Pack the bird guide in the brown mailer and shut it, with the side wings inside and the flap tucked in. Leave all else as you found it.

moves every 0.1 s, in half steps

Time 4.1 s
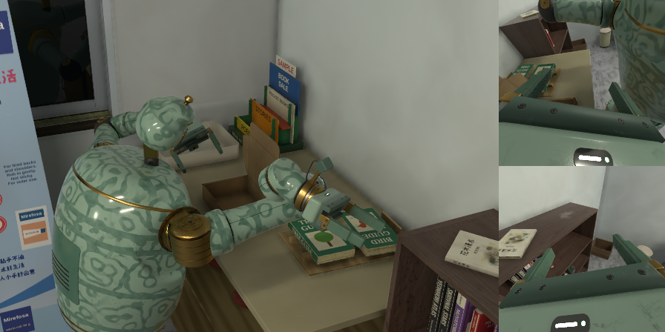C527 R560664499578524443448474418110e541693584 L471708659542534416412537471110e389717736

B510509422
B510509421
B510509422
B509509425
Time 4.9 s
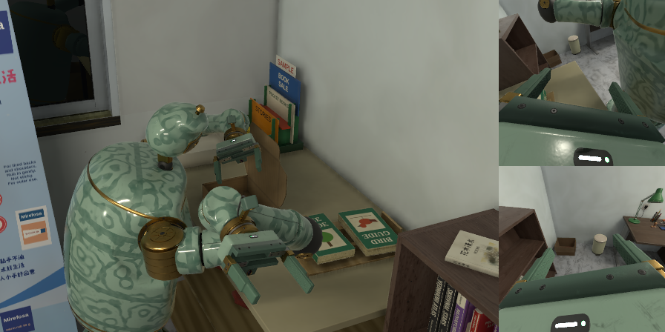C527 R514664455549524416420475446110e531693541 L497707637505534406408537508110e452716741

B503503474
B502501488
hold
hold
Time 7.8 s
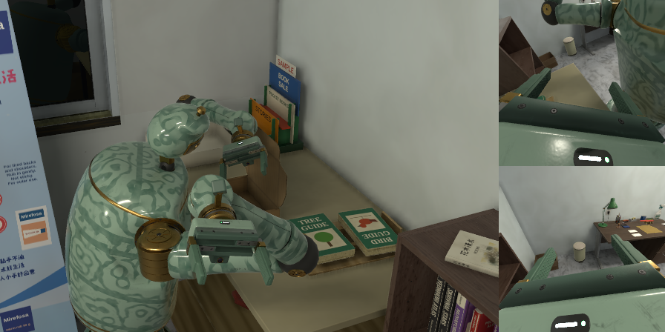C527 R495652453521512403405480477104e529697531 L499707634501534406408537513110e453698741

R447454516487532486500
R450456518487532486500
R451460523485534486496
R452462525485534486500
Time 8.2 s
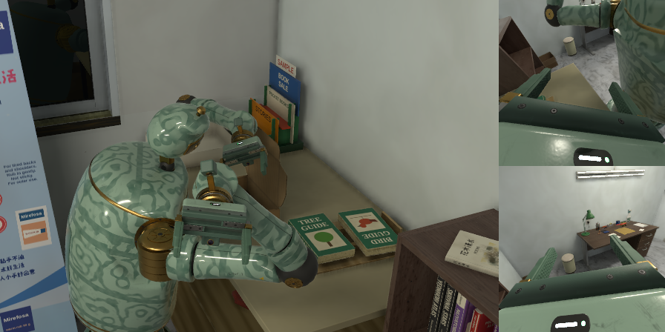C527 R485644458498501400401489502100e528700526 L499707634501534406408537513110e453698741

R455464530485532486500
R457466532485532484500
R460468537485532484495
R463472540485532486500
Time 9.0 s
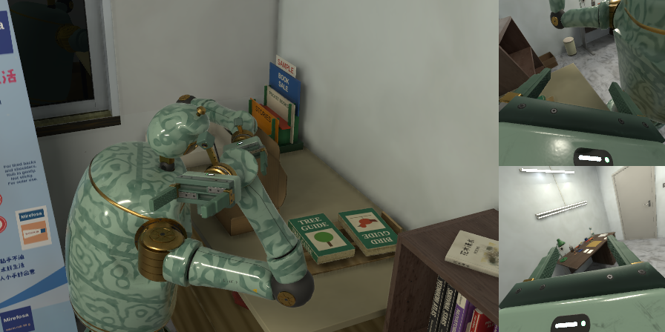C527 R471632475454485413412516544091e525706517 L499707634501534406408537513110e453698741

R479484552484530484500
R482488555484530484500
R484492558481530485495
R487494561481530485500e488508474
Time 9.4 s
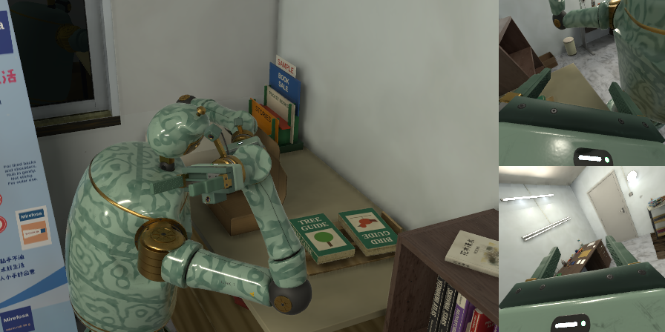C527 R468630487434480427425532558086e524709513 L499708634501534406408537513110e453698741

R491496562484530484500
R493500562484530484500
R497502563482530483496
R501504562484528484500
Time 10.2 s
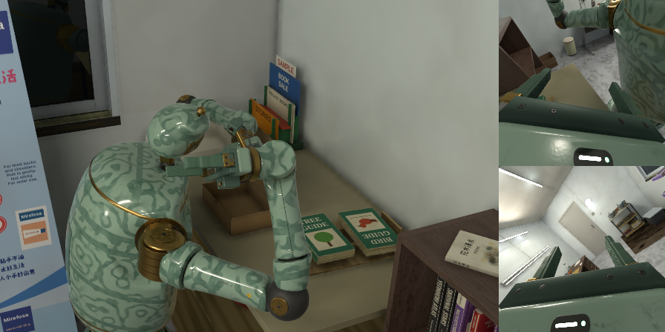C527 R467631509411483458456557569082e522709509 L499707634501534406408537513110e453698741

hold
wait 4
R496498499
hold
R496500499
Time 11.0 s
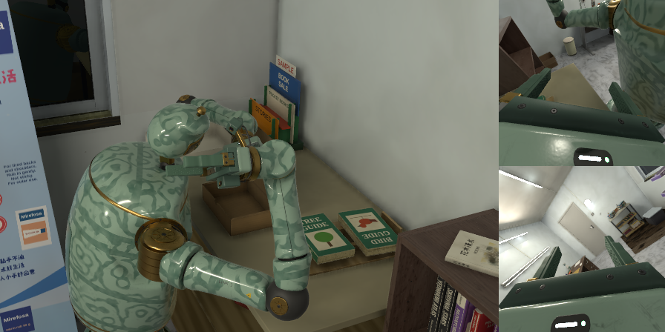C527 R467631509411483458456557569082e522709509 L499707634501534406408537513110e453698741

hold
hold
R502502509499504498497 L509496496501498502500
R505506522495510495496 L520492493503496505495
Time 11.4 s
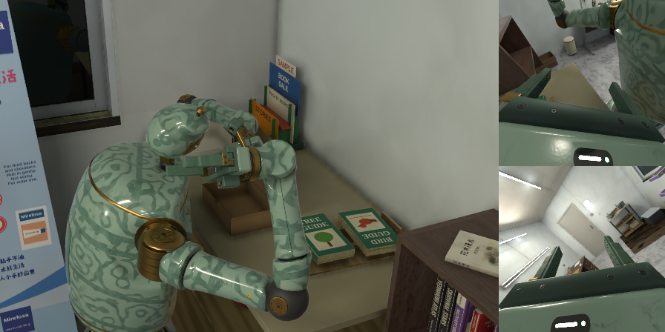C527 R467631510410483459457558569079e522709509 L500707634501534406408537512110e453698741

R510512542490518489500 L536486488505492512500
R514516559485526486497 L549482484506486516494
R519520571484530484500 L558480482508484518500
R523524574482530483497e500496500 L560480484507482520496e543458476
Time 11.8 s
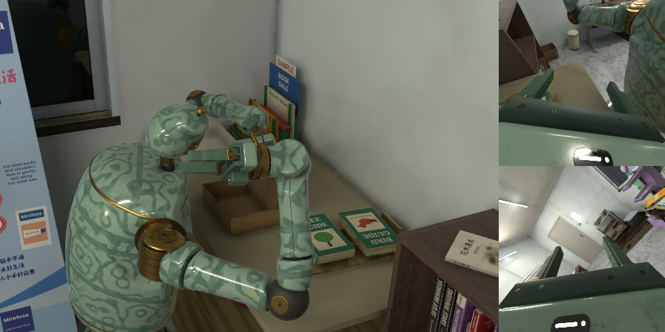C527 R471636523403489478477569568072e522709510 L511704631505540408403524505096e462692738

R526528577482530483500e500496500 L561482486507482520500
R528530577482532483500 L561484488508480518496
R532534578482532481500 L560488490508480516500
R536536577482532481495 L557490494508478516496
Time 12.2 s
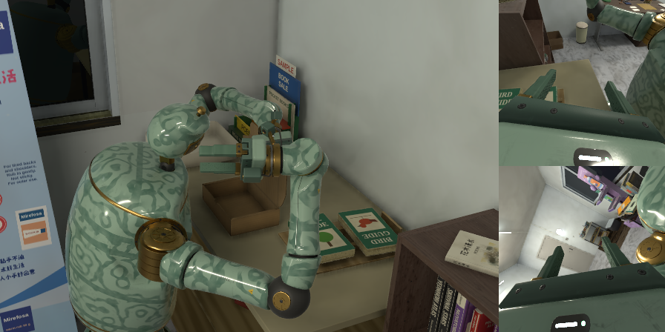C527 R478643539400500501500580560067e523709511 L524701629512546412401511492088e470684732

R538538578484532482500 L557490496508478516500
R541542576484532480500 L554492497506478518496
R547544576483532479500 L553496501506476516500
R551546575483532479495e503490505 L553500503506476516496e513464474
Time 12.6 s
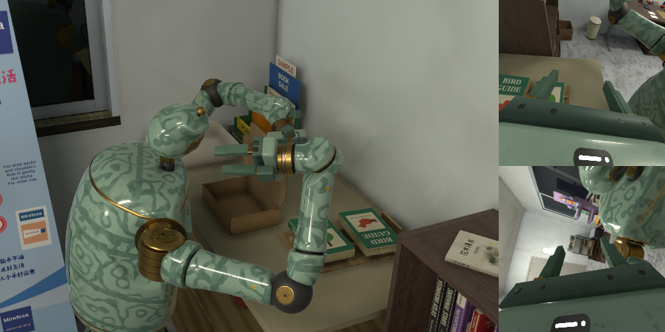C527 R488652555403514522523585547062e524708514 L536700628520553417403499476080e475678727

R554548573484532480500 L550500504507476514500e513464472
R556550572484532480497 L550502506507474514496
R558550572484532480500 L549504510507474514500
R561552571484532480500 L546508514507474514496
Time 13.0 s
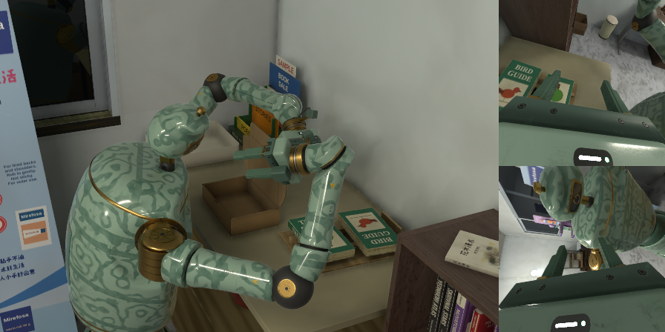C527 R500662570413531540543585529059e525706515 L547701630528559424409490459072e478672721

R565554568484532480500 L544510513507474514500
R568554566483532479496 L544512515507474512496
R570556565483532479500 L543512519507472512500
R573556564485532478497 L542514521507472512496
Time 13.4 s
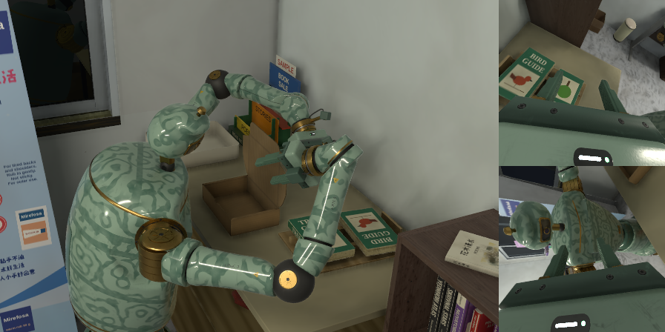C527 R513673582427545551557581510055e525703517 L555703633534565433418485444069e480667716

R576558560485532478500 L540516522507472512500
R579558557485532478500 L537518524508472510496e511490482
R579558555484532480500 L536520528508472510500e514498485
R581556553484532480496 L534524529508472510497e513502489
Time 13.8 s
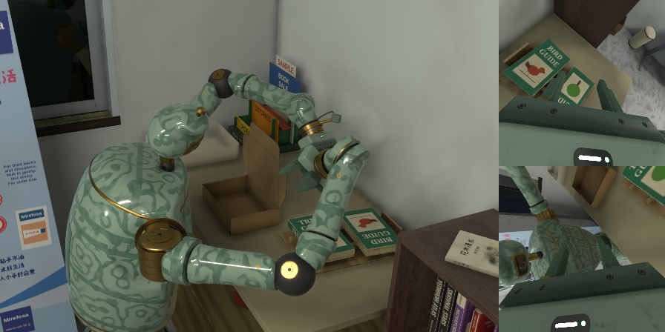C527 R531687595449563559569571483048e526701519 L564708639542573445435482426057e482665712

R584558550483532477500 L533524531508470510500e513502489
R583558546483532477497 L532524531508470510496e514500487
R584556542484532480500 L531526533508470510500e515498483
R585556538484532480500 L531528534508472508497e512498484
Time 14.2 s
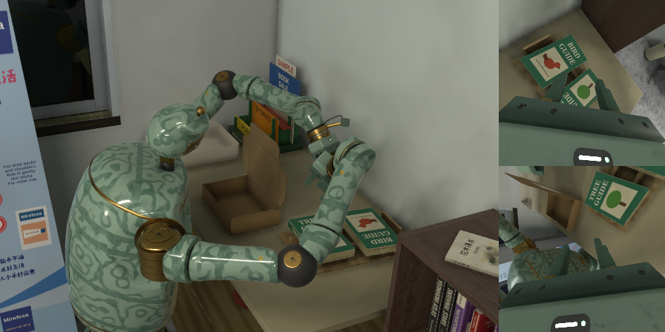C527 R549699604473576559571557459045e527699524 L571714646546578459453482413050e485665710

R586558534484530480500 L530530536508470508500e516504485
R587556532483532479496 L525530539508470508496e515506489
R586556528483532479500 L525532539508470508500e516506487
R585556523484532480500 L525532541508470508497e516504484
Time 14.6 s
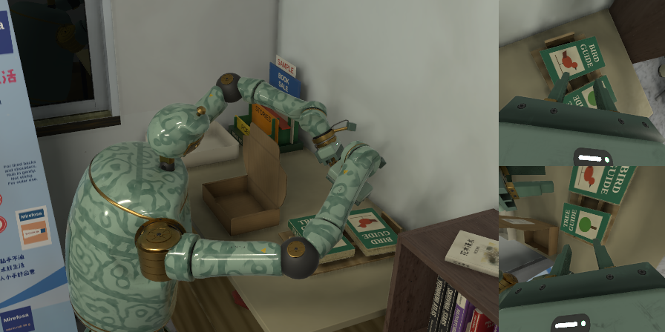C527 R567712609496586551567541437041e529699531 L577720654549583474474485405043e489666707

R586558519484532480500 L522534543508470508500e516504484
R584556517482532481496 L522536545508468508496e516508487
R581554512482532481500 L519536546508468508500e519514488
R578556509482532481500 L519538546510468509497e522520487
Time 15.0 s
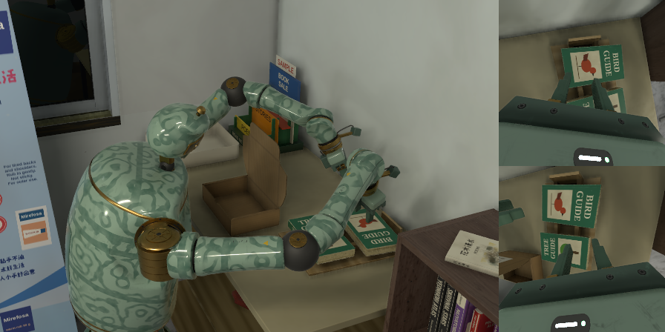C527 R585724612517591538554524419037e530700539 L581728664547587490497490401036e492668704

R578558503482532481500 L517540546510470509500e522518485
R576556500482532483496 L517540548509470506497e519518488
R570552499484530484500 L515538547509470506500e520518484
R563550497484528484500 L512536544509470506500e522524487
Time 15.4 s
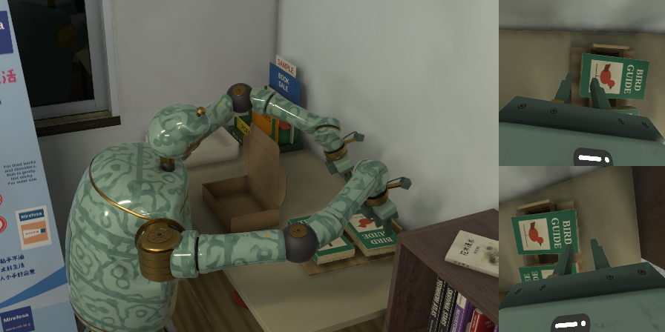C527 R600735611534592520537507407033e531702550 L585737674543590506519497402034e497672701

R549538496487522486500 L510528533507478506500e516522492
R531522500492516492500 L505516522503486503500e514516495
R512508501 L500506510e504506499
Le500502502
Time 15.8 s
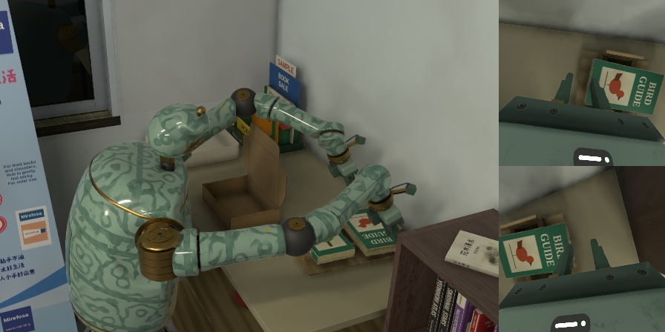C527 R606740610540591512528500404033e530703557 L586740678540591512528500404034e499676700

hold
hold
R500498500
hold
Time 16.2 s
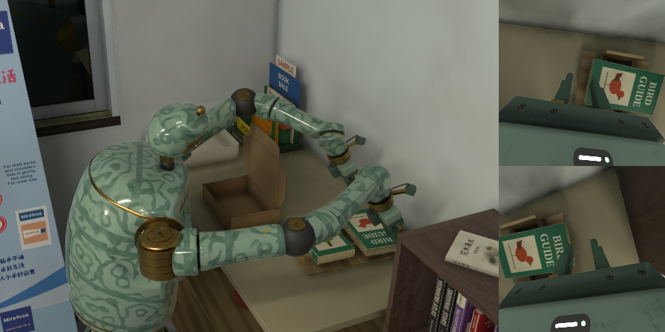C527 R606740610540591512528500404033e530703557 L586740678541591512528500404034e499676701

L496496499
L496496499
L498496500
hold
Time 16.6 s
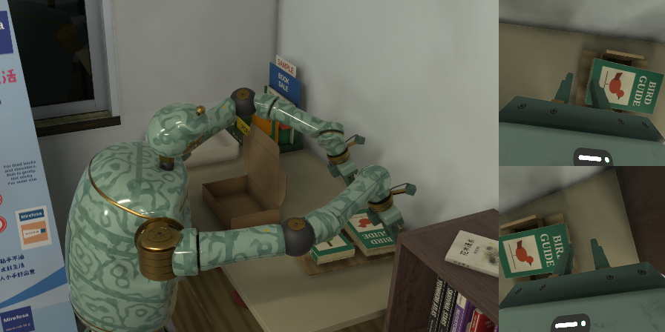C527 R606740610540591512528500404033e530703557 L586740678541591512528500404034e499676701

hold
hold
R500506500 L498508501
R500518500 L497518503
R502538500500502500500 L498538508
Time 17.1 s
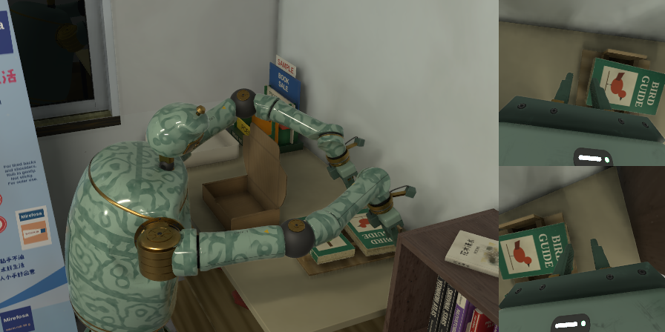C527 R606742611540591512528500404033e530704557 L586742678541591512528500404034e499676701

R502550499 L498552510
R501556502500502500500 L499558506500502500500
R501552504 L498554500
R495542511 L500542492e509534506
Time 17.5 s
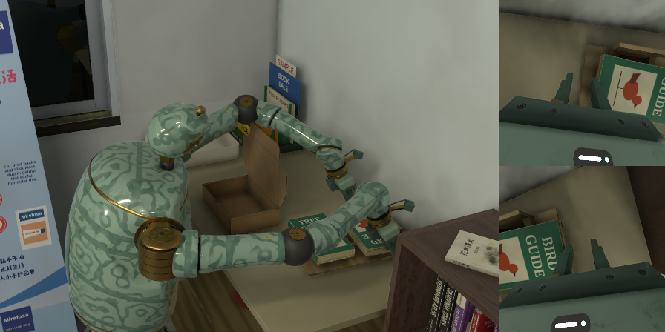C527 R607753611540591511527500404033e529710558 L586753679541591511527500404034e501682703

R494528515 L501530486e513530499
R494514517 L504514483
R494504515 L504502483
hold
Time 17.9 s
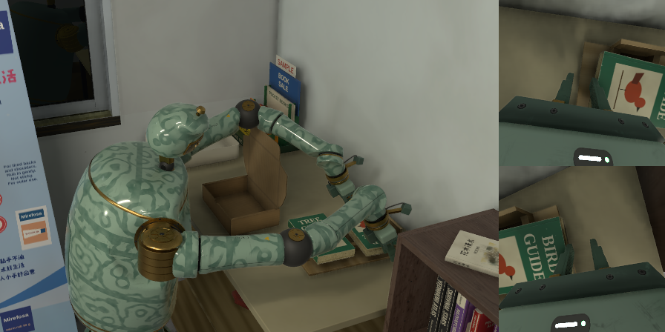C527 R606757613541591510526499404031e529712560 L586757677541591512528500404031e503686702

R495502513
hold
hold
R495492511 L501492486
R493480511 L501480486
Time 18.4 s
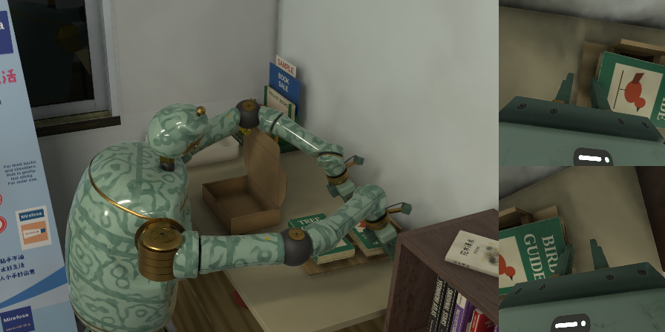C527 R606756613541591510526499403031e529712560 L587757677540591512528501404032e503686702

R491458510 L498458483
R484438506 L491436477
R473432493502494500500 L474430463498500500500
R461436476502492500500 L458436444498496500500
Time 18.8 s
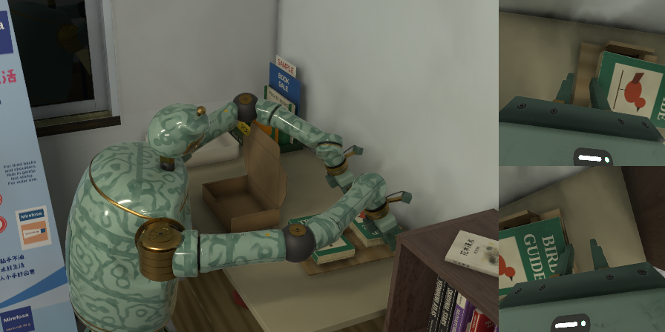C527 R604746610541591510527498404030e530707557 L583746674540591514529501404031e501680701

R448442460504490501500 L442442428498496500500
R437444453504488501500 L429444420496494499500
R431448454504486501500 L421448420496494499500
R428452457504486501500 L416452423496494499500
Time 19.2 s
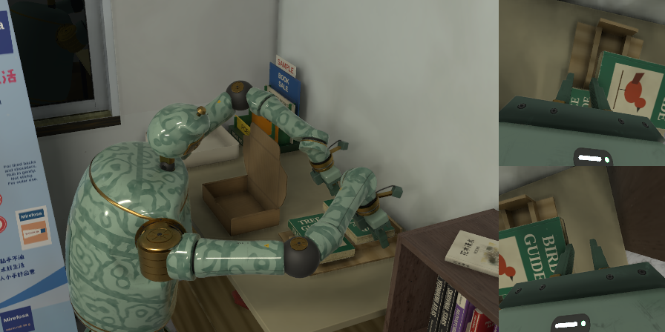C527 R593736599540591513533499406030e530702537 L569736661539591516535501406031e496669700

R425458461504486501500 L413456427498492500500
R422462466502486500500 L408460432498492500500
R417468471502486500503 L404466439496492499500e471454483
R413472478501484502503 L401472444496492501500
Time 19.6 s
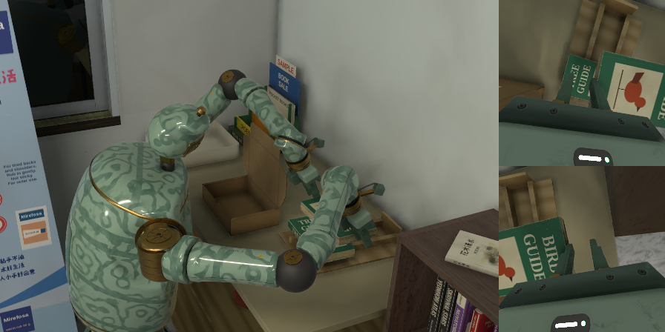C527 R578729590540590516540498408030e527700521 L550729650538590519543501410031e491660697

R411480486503484503500 L396480453496490501500
R407488493503484503500e484508459 L392488461496490499500e485488502
R404498503502484500500 L392496471496490499500e489496510
R409504510502486500500 L398502481496490499500
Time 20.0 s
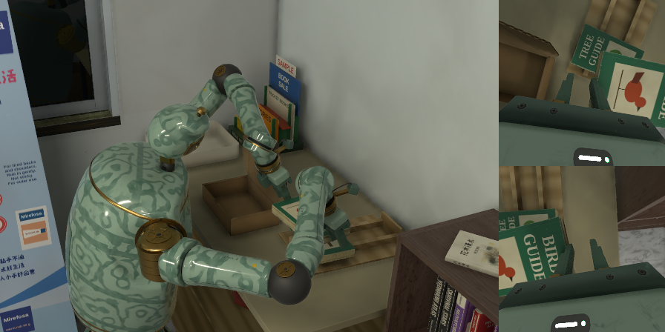C527 R561728588538591519549498413030e523700511 L527728644536590523551501414031e486655696

R424504514503488503500 L419504486496492499500
R445504513503490503500 L445504488498496500500e501502502
R468502511 L476500490
L496498493
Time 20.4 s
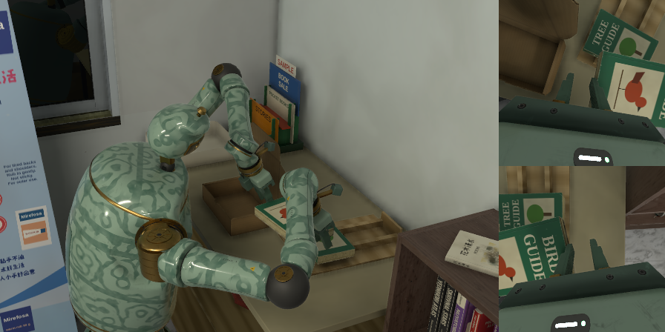C527 R553729589537591521552499415030e522701509 L517729643535590525554502416031e486655697

L502496492496502499500
hold
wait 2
R493498504 L507494489 B499500501
R496496499502498500500 L512494484497504497500 B498501503
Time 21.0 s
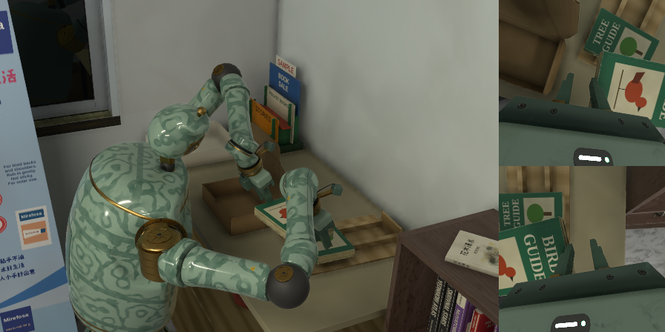C527 R553729589536591521552499415031e522701509 L517729643534591524554502416031e486655697

R500496494502500500500 L516494479 B497502506
R501496488502502500500 L520496476497506497500 B495503508
R504498483502502500500 L524496471497506497500 B493504510
R506496477504502501500 L527494466497508497500 B492505512
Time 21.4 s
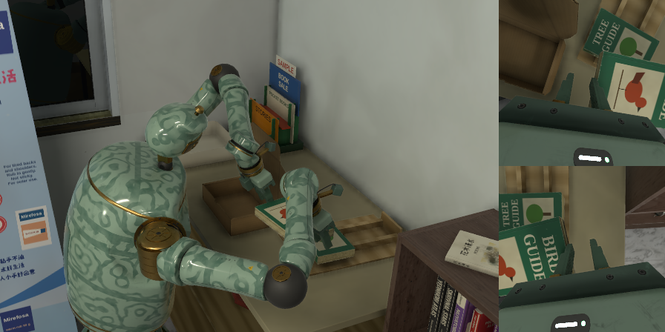C527 R553729589536591521552499415031e520701510 L517730643534591524554502416031e484655696

R509496471504502501500 L531494460497508497500 B491505514
R512496468502504500500 L535496457497510497500 B490506516
R514496462502506500500 L538494454497510497500 B489506517
R514494460502506500500 L541494452497510497500 B488507519
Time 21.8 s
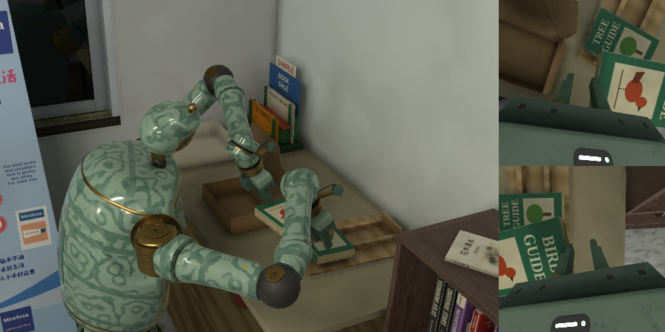C527 R554729589536591521552499415030e517702510 L517729643534591525554502416031e479656695

R515496456502506500500 L544494449497510497500 B486507520
R517496455502506500500 L546494448495512497500 B486508521
R516496452504506501500 L547494446495512497500 B486508522
R518496451504506501500 L547496444497512497500 B485508523
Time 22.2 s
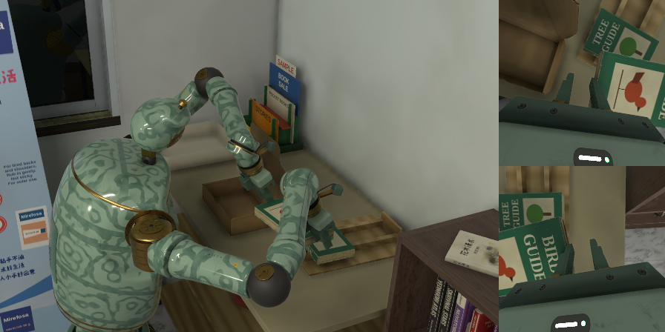C527 R553729589536591521552499415030e512703512 L517729643534591524554502416031e472658694

R521496450502506500500 L548496440497512497500 B485508523
R519494449502508500500 L548494440497514497500 B485508523
R518494451502508500500 L549494442497514497500 B485508523
R520496451502506500500 L549494444497512497500 B485508523
